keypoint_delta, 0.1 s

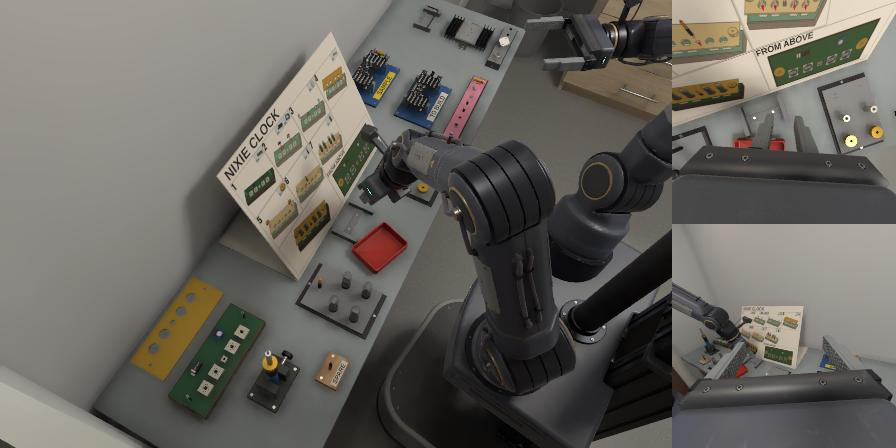R 432 649 814, -100 7 -6, -6 5 100, 110. L 122 874 605, -23 93 27, 77 0 64, 29. Camera 1759, 5 86 52, 100 -5 0

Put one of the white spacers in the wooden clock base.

R500500500500500500500500500 L543503536500494512496494516
